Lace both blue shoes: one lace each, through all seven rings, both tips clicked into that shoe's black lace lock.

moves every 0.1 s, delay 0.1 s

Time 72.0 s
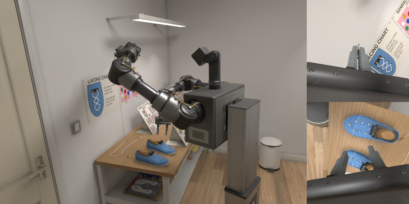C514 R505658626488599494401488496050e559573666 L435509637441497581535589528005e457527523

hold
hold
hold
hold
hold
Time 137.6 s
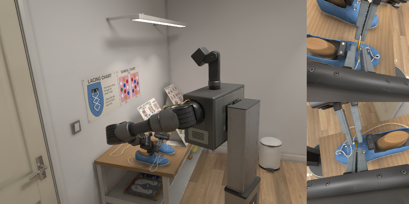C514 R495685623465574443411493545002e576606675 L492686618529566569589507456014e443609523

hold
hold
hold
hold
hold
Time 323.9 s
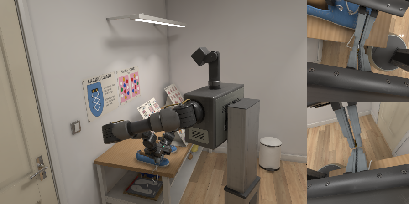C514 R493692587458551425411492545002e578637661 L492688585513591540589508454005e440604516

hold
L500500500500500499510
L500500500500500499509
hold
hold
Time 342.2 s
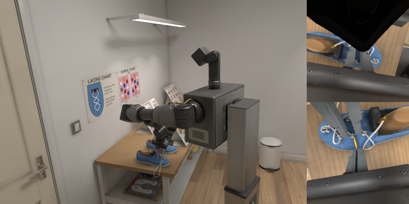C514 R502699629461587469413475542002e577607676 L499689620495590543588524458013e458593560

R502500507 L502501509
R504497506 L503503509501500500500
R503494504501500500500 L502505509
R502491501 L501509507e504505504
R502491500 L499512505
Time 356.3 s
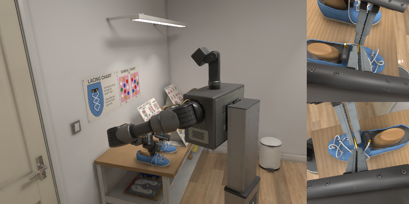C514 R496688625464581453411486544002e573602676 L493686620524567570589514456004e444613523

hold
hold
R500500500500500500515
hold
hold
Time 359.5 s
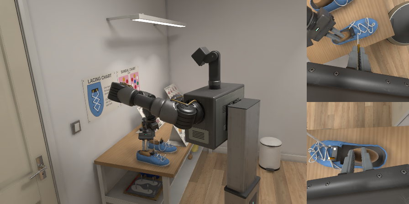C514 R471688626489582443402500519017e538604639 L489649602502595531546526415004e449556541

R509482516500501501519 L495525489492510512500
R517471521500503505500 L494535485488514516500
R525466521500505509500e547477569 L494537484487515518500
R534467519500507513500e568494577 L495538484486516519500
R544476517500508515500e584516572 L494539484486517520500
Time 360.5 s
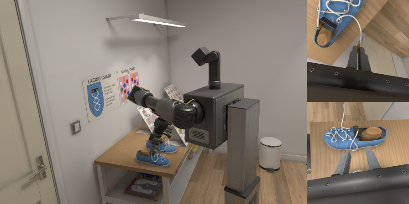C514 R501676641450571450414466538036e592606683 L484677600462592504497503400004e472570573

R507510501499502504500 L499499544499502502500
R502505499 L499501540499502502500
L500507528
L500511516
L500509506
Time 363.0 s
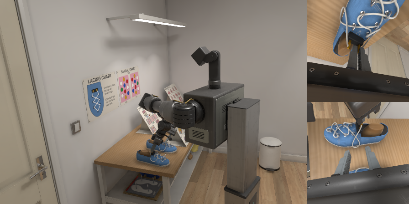C514 R505679641445568451417462540036e602611684 L483686619452588504493500400004e487585584

L500499500
L501497500
L501496500
hold
hold
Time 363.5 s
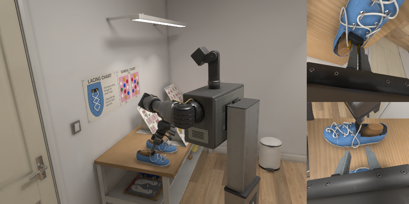C514 R504679641445568451417462540036e602611684 L484685619453588503493500400004e486584584

hold
hold
L500501500
R500498499 L500505500
R500492499
R499485500
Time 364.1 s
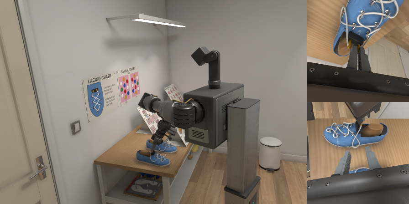C514 R505679641445568451417462540036e602611684 L484685619452588503493500400004e486584584

R499481500 L500501500
R499479499 L500499499500500499510
R499478499 L500499499500500499508
R500478499 L501496499
R500478499 L504484500
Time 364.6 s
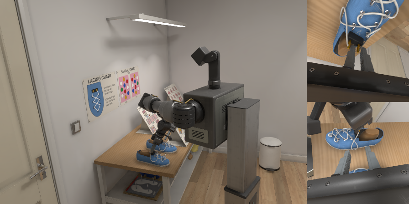C514 R505671641445568451417462540036e603607685 L483685619453588503493500400014e486584584

R500479499 L506469499500500500538
R499479499 L504453494e498456496
R500479499 L499444487e496444491
R500479498 L493440478e494434484
R500478499 L489443473e492439479
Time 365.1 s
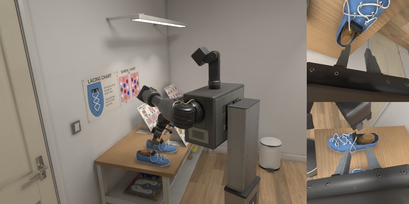C514 R504660641445568451417462540036e603602687 L485669617453588504493501400042e485569582

R499479498 L489457476e491454479
R499480499 L492471483
R499480499 L496486491
R500481500
R500487500
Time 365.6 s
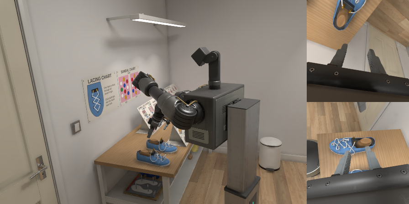C514 R504651640445568451417461540036e603596688 L481651608453588504493501400050e481549574

R500494500 L500500500
hold
hold
hold
hold
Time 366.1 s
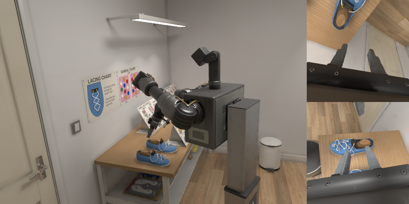C514 R504647640445568451417462540036e603595688 L481650607453588503493500400050e481549574

hold
hold
hold
hold
hold
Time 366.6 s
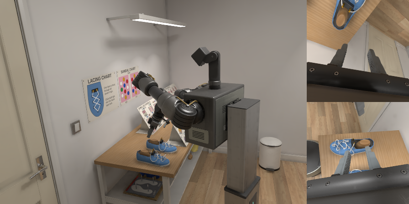C514 R504647640445568451417462540036e603595688 L481650607453588503493500400050e481549574

done
